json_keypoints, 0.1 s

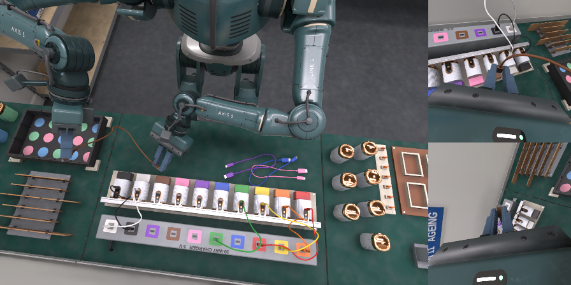R 491 -279 347, 68 -24 -69, -69 -52 -50, 11. L 455 -124 156, 70 -35 -63, -45 -89 0, 15. Base. Camera 606 63 825, -34 -5 -94, -13 99 -1
{"right": {"points": [409.2, -251.2, 430.1, 501.8, -271.5, 355.0, 480.6, -287.5, 339.4]}, "left": {"points": [371.4, -81.8, 230.8, 447.1, -139.6, 155.7, 462.9, -108.7, 155.9]}, "base": [0.0, 0.0, 0.000]}

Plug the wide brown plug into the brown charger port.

{"right": {"points": [417.8, -271.8, 395.5, 507.5, -293.5, 318.1, 492.6, -297.2, 304.6]}, "left": {"points": [404.7, -78.9, 255.8, 491.1, -116.4, 180.8, 497.1, -97.3, 180.8]}, "base": [0.0, 0.3, 0.000]}
